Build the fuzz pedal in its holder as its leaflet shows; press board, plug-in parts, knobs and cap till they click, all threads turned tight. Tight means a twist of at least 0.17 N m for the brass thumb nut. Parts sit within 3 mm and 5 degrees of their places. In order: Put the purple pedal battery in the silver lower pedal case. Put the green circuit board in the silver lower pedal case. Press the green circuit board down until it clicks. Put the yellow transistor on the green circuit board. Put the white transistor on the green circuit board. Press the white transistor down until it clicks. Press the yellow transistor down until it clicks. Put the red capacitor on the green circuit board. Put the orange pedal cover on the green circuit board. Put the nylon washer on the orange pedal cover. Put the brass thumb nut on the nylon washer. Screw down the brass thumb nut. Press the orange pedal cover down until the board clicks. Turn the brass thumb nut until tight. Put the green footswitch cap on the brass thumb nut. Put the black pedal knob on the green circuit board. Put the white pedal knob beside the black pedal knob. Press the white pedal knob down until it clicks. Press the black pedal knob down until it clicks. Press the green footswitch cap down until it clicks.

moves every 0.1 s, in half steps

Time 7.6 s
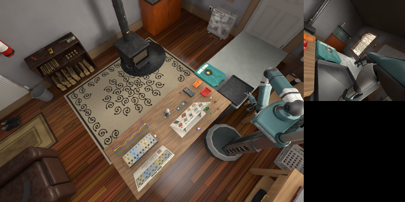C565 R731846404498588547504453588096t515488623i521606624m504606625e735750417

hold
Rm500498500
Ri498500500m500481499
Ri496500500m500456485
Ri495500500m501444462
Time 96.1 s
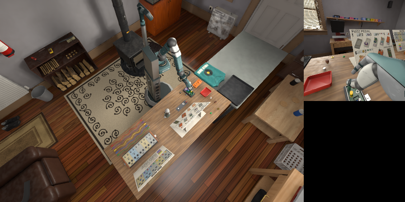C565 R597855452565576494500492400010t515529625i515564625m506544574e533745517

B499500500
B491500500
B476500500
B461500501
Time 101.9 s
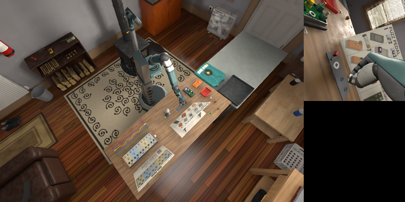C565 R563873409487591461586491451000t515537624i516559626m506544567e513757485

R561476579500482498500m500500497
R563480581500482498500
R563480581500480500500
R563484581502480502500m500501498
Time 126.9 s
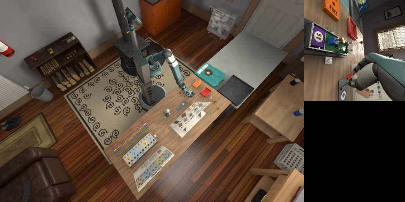C565 R582873431492586449598499483006t515531624i516559625m507545563e520755495

R547452584498480498500
R550460592500480498500
R552468596500478498500
R552476598500478498500
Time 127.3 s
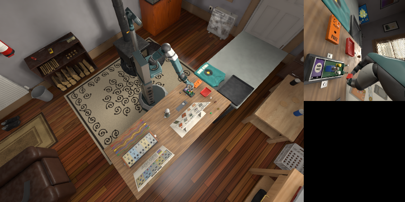C565 R592863450501585447600497498006t515531624i516559625m507545563e518749506

R551484602500476498500
R551486604500476500500
R549490606500476500500
R545492607502476500500
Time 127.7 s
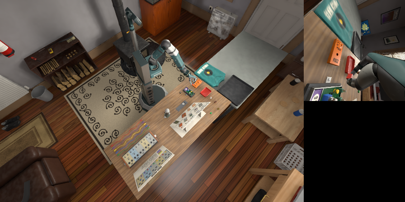C565 R602859471511585448599497516006t515531624i516559625m507545563e518746515

R543492609502476498500
R540494611500476498500
R534496614500476498500
R528496616502476500500
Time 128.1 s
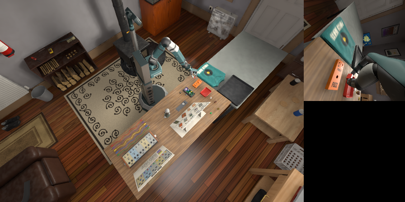C565 R610857494521584451594496533006t515531624i516559625m507545563e519745522

R522498617502476500500
R516500617500476500500
R512502617500474500500
R508504618500474500500
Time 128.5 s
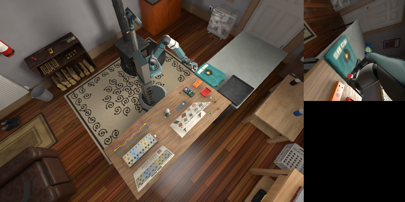C565 R614856518529584455587496550006t515531624i516559625m507545563e519745529

R506504620502476500500
R504502620502476500500
R498502619502476500500
R492504619502476500500
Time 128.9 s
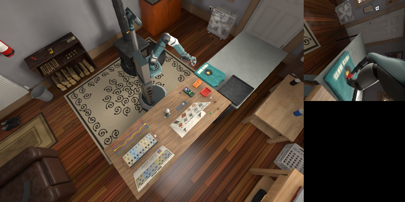C565 R615856543537585461576496564006t515531624i516559625m507545563e519745536

R486504618500476500500
R480504616500474500500
R474504615500474500500
R468506615502476500500
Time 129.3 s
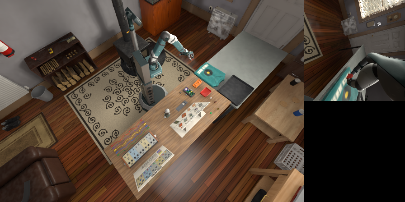C565 R611857567543584468563497578006t515531624i516559625m507545563e518745543

R462506614502476502500
R457504610500476502500
R455504610500476500500
R453506610500476500500
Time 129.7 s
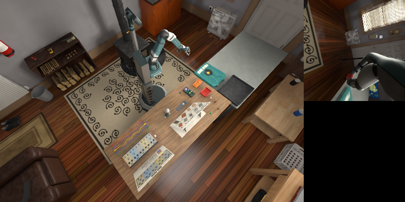C565 R602857590548585477548497588006t515531624i516559625m507545563e516745549

R453506610500476502500
R455504608500476502500
R455504606500476500500
R457504602502478500500
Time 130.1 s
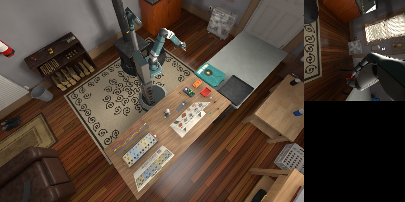C565 R593857612551585485532498595006t515531624i516559625m507545563e514746557

R460506592502482502500
R466506577500484502500
R478504546
R490502519
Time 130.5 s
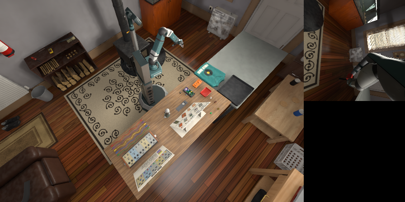C565 R587858627551585491521498598006t515531624i516559625m507545563e513748562

hold
hold
hold
hold
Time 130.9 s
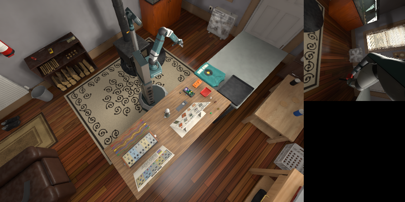C565 R586858628551585491521497598006t515531624i516559625m507545563e513748562

hold
hold
R500502502
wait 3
B498500501
B494500502
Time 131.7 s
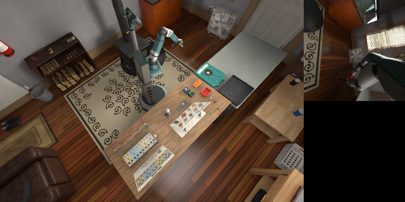C565 R586858628551585491521497598006t515531624i516559625m507545563e513748562

B487500505
B480500507
Rt501511497i501491497 B474500510
B467500512
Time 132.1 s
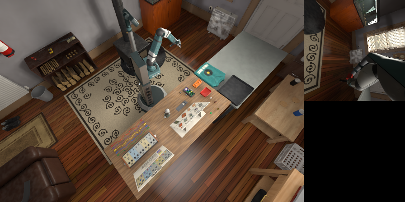C565 R577858627551585492519497598006t515531624i516559625m507545563e505748559

B461499514
B455499516
B450499517
B445499518
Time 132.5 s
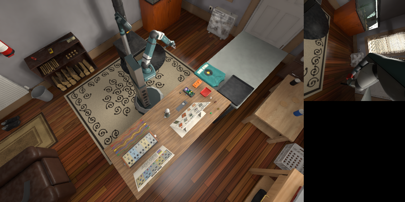C565 R556858622552585495515497599006t515531624i516560625m507545563e487748552

B441499521
B438499522
R498502500 B434498524
B431498525
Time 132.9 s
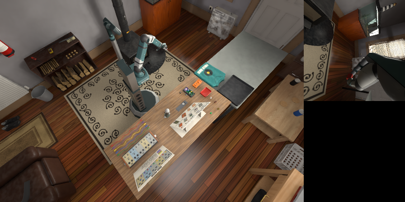C565 R525858615552585498508497600006t515531624i516560625m507545563e462748540

B429498524
B428498524
B427498525
B427498524
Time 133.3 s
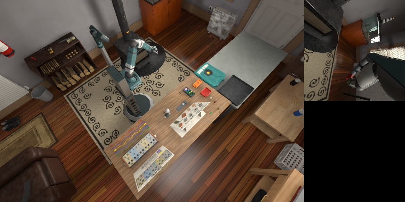C565 R491858603552585502500497600006t515531624i516560625m507545563e434748523

B428498524
R500502500500500500500 B429498524
B431499524
B434499523
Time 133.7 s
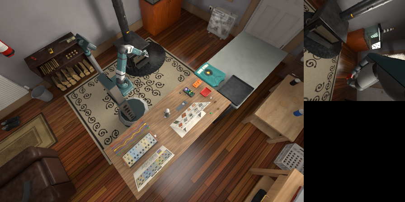C565 R458858588552585506493497600006t515531624i516560625m507545563e407748505

B437499523
B441499522
B445499520
B450499518
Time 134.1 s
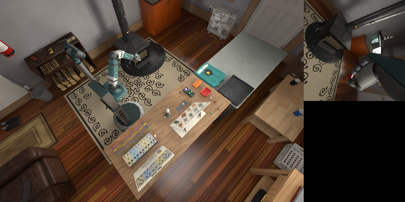C565 R431858574551585510486497599006t515531624i516560625m507545563e386748488

R502504500 B455499516
B460499514
B466499511
B473499508
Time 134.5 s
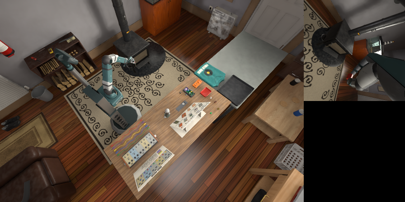C565 R414858564551585512482497598006t515531624i516560625m507545563e372748475

R502502502 B480500506
B487500504
B493500503
B499500500
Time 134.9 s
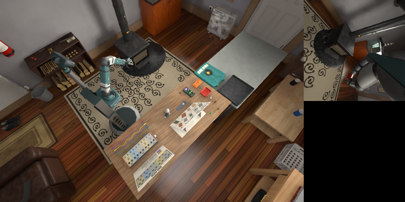C565 R408858560551585512480497598006t515531624i516560625m507545563e368748471

B503500493
B506500484
B509499475
B512499466
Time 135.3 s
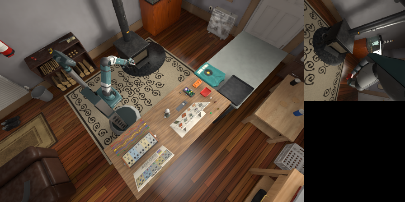C565 R416858558551585510485497599006t515531624i516560625m507545563e372748471

R502504500 B514499459
B516499452
R502502498 B519499445
B521499438
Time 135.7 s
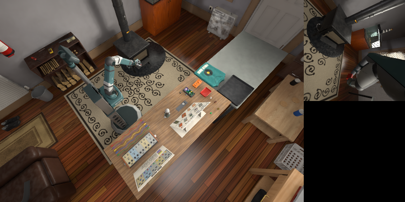C565 R441858551552585502500497600006t515531624i516560625m507545563e384748471

B523498433
B524498428
R502502498 B525498426
B526498423
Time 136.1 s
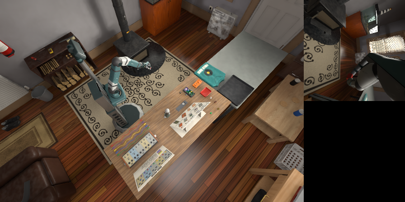C565 R475858534551585491522498598006t515531624i516560625m507545563e402748468

B527498420
B527498419
B527498419
B527498419
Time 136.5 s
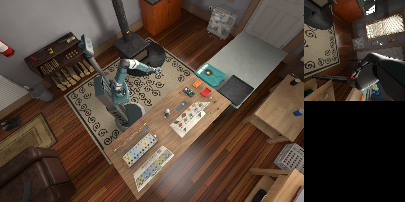C565 R507858506548585478545498589006t515531624i516560625m507545563e421748461

B526498421
B525498424
B524498428
B523498433
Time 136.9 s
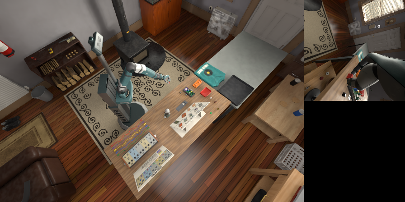C565 R531858473541585468564498577006t515531624i516560625m507545563e436748449

B521498438
R500502500 B518498444
B516498451
B514499458
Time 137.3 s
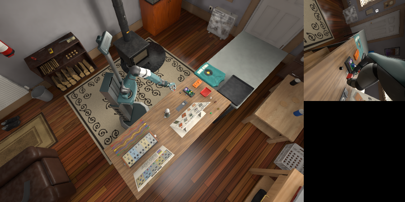C565 R543858449536585462575498566006t515531624i516560625m507545563e446748438

R500502500 B511499466
B508499473
B506499480
B503499489
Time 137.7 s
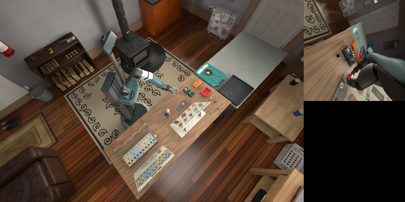C565 R548858432532585459582497558006t515531624i516560625m507545563e450748433

R500502502
hold
hold
hold
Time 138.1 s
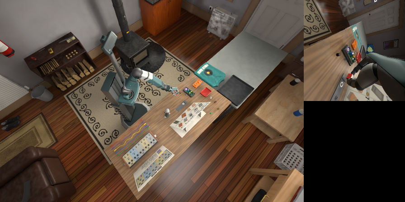C565 R548858432532585459582497558006t515531624i516560625m507545563e450748433

hold
hold
R523490512500498500500 B500500500
R550478524500496500500
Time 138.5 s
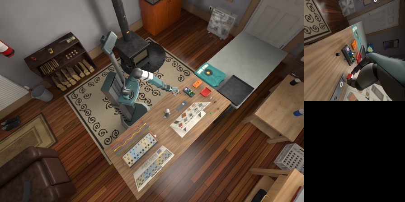C565 R550857432532585459582497558006t515531624i516560625m507545563e450748433

R571478534500494500500
R582484539500494500500
R588496543500494498500
R590510545500494498500
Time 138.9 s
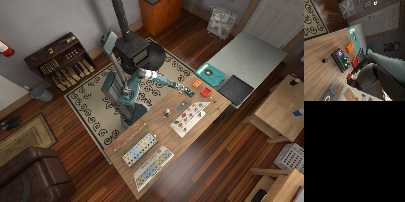C565 R567853440534585460579497562006t515532624i516560625m507545563e459754436

R588524545500494500500
R584532543500494500500
R574540540500496502500
R563546533500496504500
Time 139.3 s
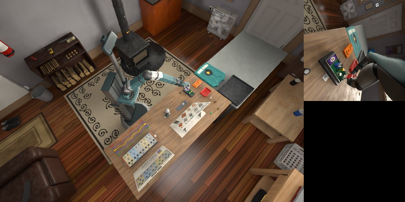C565 R585859449534586462576499565006t515532624i516560625m507545563e472768439

R550542526
R536534519500498500500
R517520513
hold
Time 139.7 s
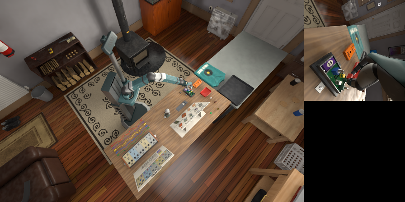C565 R593866453533587462575500566006t515532624i516560625m507545563e479778441

R500502502
hold
R500506500500500500500
R500522498
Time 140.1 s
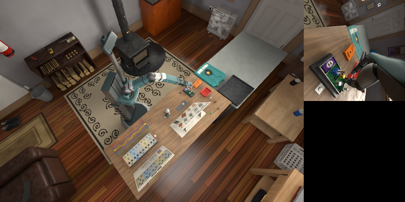C565 R593867454533587462575500566006t515532624i516560625m507545563e479778441

R500540498
R500550498
R500548498498498500500
R500530498
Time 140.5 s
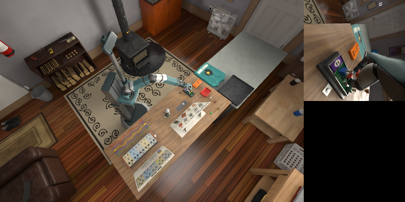C565 R593876453533586462575501566006t515532624i516560625m507545563e482783442

R498512500500500500500
hold
hold
R500504500
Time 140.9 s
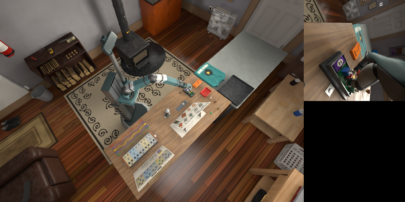C565 R593877453533586462575501566006t515532624i516560625m507545563e482784442

R498504500
hold
R498502502
R500504500
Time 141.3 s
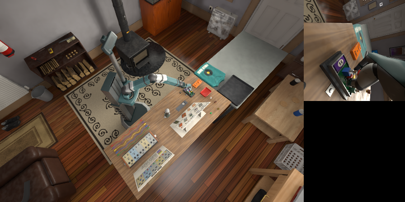C565 R592877453533586462575501566006t515532624i516560625m507545563e482784442

hold
R502502498
R502502500
R500502502
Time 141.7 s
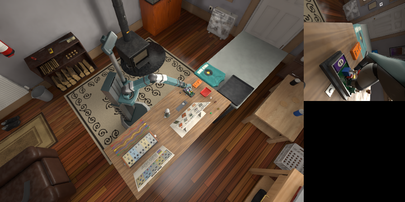C565 R593877453533586462575501566006t515532624i516560625m507545563e482784442

hold
R498502500
R498504498
hold
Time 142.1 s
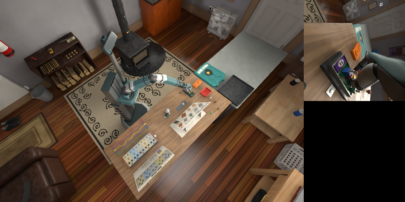C565 R592878453533586462575501566006t515532624i516560625m507545563e482784442

R500502498
R502504498
R502504500
R500504502
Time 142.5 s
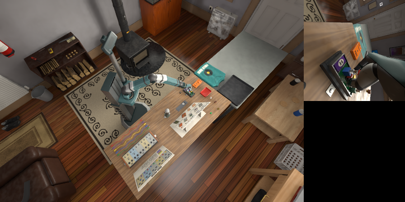C565 R593878453533586462575501566006t515532624i516560625m507545563e482784442

hold
hold
R500506500
hold
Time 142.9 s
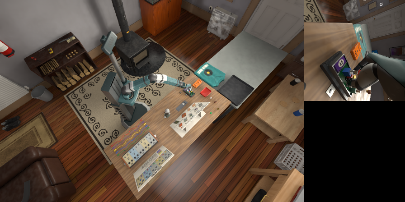C565 R593878453533586462575500566006t515532624i516560625m507545563e482784442

hold
R496506500498498500500t503511497
R494508499
hold
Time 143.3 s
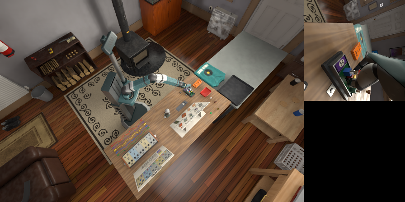C565 R592878453534586462574501567005t515532624i515560625m507545563e482784442

R500508496
R504508496
R506508496
R506506497
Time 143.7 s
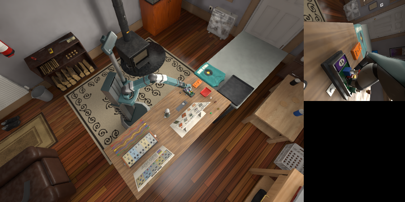C565 R593878453534586461574501567005t515533624i515561625m507545563e482784442

R504506502
R502506504
R500506504
R496504504
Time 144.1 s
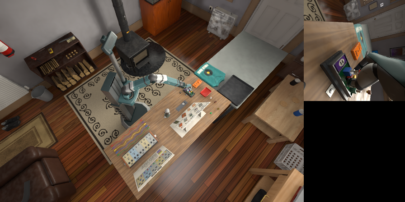C565 R593878453533586462574501567005t515532624i516560625m507545563e482785442

R494504503
R496504500
R500504496
hold
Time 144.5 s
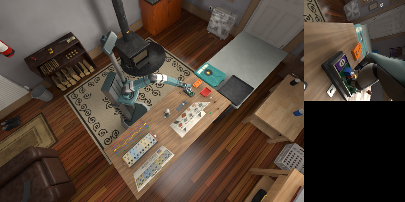C565 R593878453534586462574501567005t515532624i515560625m507545563e482784442

hold
hold
Rt502516495i502485495
Rt503520493i504481493
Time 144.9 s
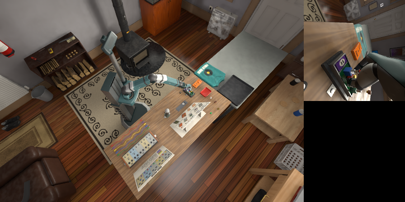C565 R593878453533586462574501567005t515533624i515560625m507545563e482784442

R500508500i504480493
R500512500
R500516500
R500520500502502502500i501479492
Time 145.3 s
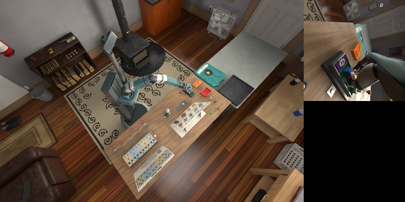C565 R593879453534586462574500567004t514534623i518560626m507545563e482785442

hold
R498518498500500502500
hold
Rt507519493i504480493
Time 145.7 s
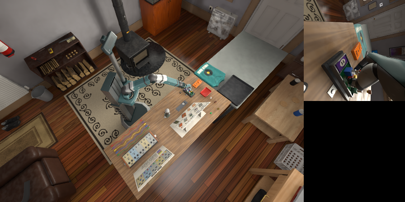C565 R593879453534586462575500566004t513534623i515560626m507545563e483785442

hold
R500522498
R500528498i502479491
Rt503517494i501478491
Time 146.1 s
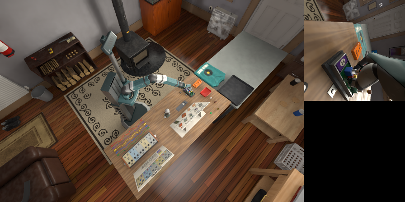C565 R593879453534586462575500566004t514534623i518560626m507545563e483785442

hold
hold
hold
R500508498t503509498i502489497
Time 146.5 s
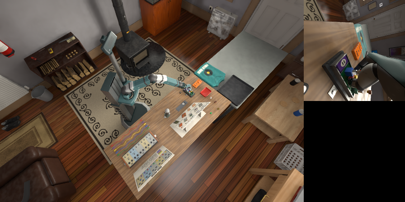C565 R593880454534586462575500566004t512533623i515560625m507545563e483785442

R500492498t501500500i500499500
R500478496t500498500i500502500
R500468496t499497500i499504500
R500474498
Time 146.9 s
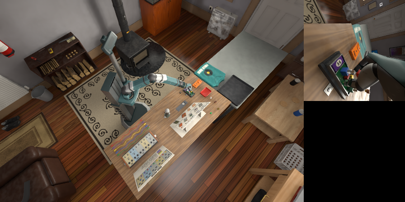C565 R592874453533586462575501566008t512530624i515563626m507545563e481783442

Rt501498500i500504500m500500502
Rm500500504
Rt502499501m500499504
R500500500t502494501i500505500m499499507
